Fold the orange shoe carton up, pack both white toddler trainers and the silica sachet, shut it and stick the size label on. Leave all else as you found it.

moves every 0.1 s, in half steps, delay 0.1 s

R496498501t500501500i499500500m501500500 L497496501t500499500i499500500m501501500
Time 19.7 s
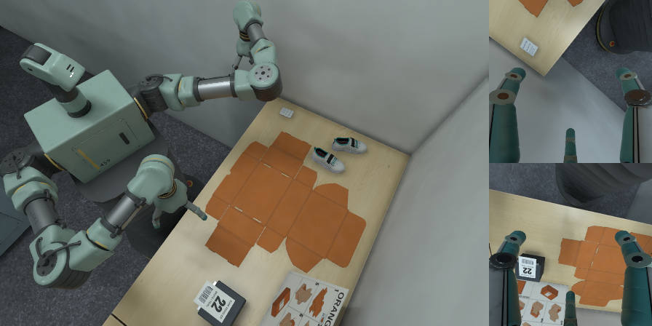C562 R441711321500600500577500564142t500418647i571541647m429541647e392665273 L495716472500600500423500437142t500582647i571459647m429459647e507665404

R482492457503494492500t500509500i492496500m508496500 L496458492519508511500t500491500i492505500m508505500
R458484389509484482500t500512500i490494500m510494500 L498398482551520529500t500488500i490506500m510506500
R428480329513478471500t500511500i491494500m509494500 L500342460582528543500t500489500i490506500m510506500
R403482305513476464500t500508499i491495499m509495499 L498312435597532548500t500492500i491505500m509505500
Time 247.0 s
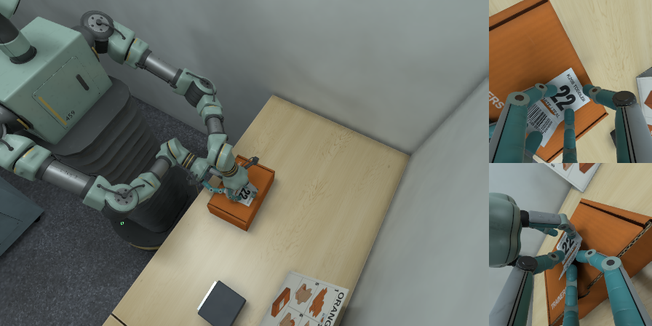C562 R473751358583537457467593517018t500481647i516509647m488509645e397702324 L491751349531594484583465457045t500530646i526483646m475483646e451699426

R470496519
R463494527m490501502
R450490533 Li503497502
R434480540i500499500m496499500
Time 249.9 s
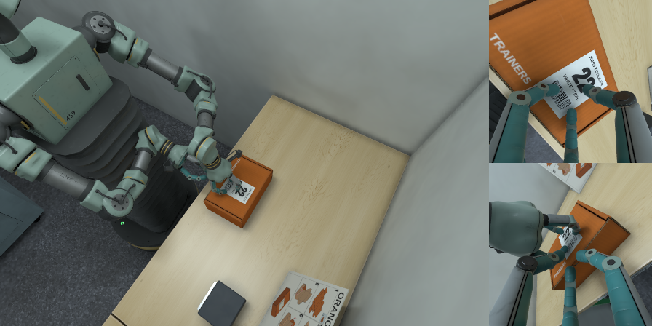C562 R453745369583537458467593517022t500481647i516509647m484509647e388714326 L476751357531594484583465457044t500530646i526486646m473486646e449706435

R473452435t500477500i520512500m480512500 L503400539t500521500i529477498m473477498
R467440420t500474499i524514500m476514500 L519374560i519490498m481490498
R464438417t500481499m482511500e473476416 L528374581i504503500m494504500
R464438417e473470416 L534376593i496509501m502509501
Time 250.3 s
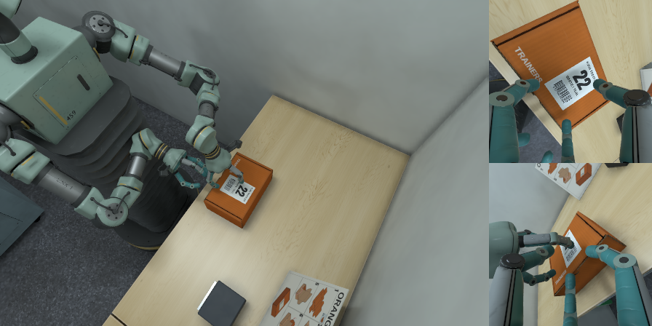C562 R449737358583537458467593517072t500455647i538522647m462521647e383712314 L478736364531594484583465457101t500551647i552464646m450464646e456696443

R472448432e478472432 L530398581i494508501m505508501
R482466457e485480458 L519434552i496505500
Ri501501500 Lm502502500
L500488506
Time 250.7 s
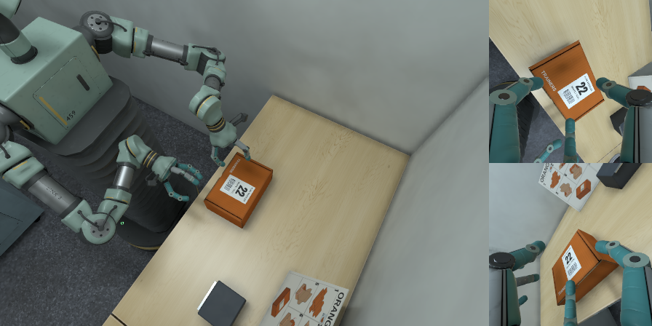C562 R445730348583537458467593517087t500448646i545526647m455526647e380709305 L482722376531594484583465457091t500552647i546473647m454473647e460688452

hold
hold
hold
hold
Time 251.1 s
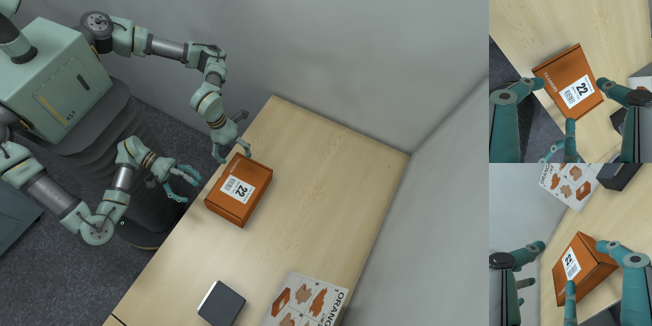C562 R445730347583537458467593517088t500448646i545526647m455526647e379709305 L483721376530594484583466457089t500553647i546474646m454473647e461687452

hold
hold
hold
hold
